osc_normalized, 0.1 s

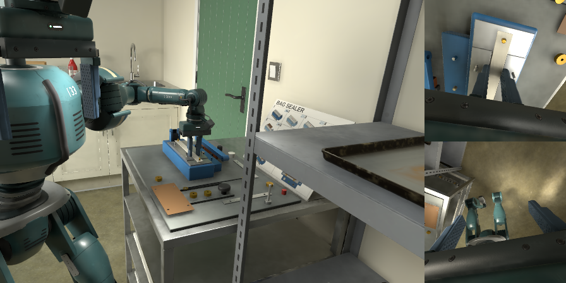R 379 -173 383, 0 0 -100, 0 -100 0, 110. L 206 499 90, -1 0 -100, -61 -79 1, 21. Base. Camera 714 -406 481, -41 86 -31, 89 45 5

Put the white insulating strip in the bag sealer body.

[0.000, 0.000, 0.000, 0.000, 0.000, 0.000, -1.00, 0.003, 0.000, 0.000, 0.000, 0.000, 0.000, 0.35, 0.000, 0.000, 0.000]
